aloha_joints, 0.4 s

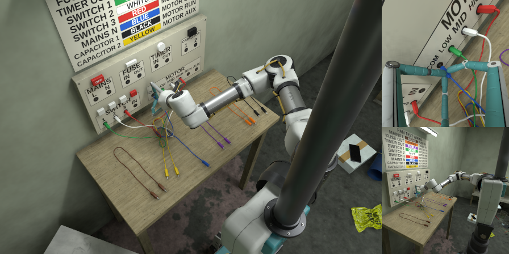R joints 92 45 -110 117 23 -72 -90, 733 -171 95, 78 -10 -62, -63 -9 -77, 5, tips 0 -4 163, 11 4 168, -11 5 168. Torso joints 286. Base. Camera -17 295 1036, 44 -41 -80, -66 -75 1
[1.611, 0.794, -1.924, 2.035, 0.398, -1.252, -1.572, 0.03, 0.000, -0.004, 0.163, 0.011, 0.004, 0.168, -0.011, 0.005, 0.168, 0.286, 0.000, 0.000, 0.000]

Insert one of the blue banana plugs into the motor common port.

[1.498, 0.825, -1.961, 2.016, 0.000, -1.234, -1.424, 0.00, 0.000, -0.001, 0.162, -0.002, 0.000, 0.160, 0.001, 0.000, 0.161, 0.286, 0.000, 0.000, 0.000]
